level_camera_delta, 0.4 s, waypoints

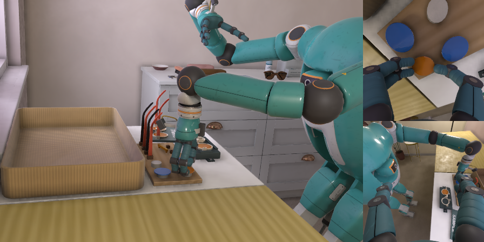R 150 99 1337, 43 44 -79, -89 5 -46, 126, tips 0 -75 146, 12 74 147, -12 74 147. L 39 412 967, 1 100 0, 33 0 95, 35, tips 0 27 129, 12 -24 130, -12 -25 130. Base. Camera 432, 2 28 96, 100 -7 0

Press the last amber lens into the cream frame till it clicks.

R500500500 L500487502500501500484t500495499i500504499m500504499 B500500500
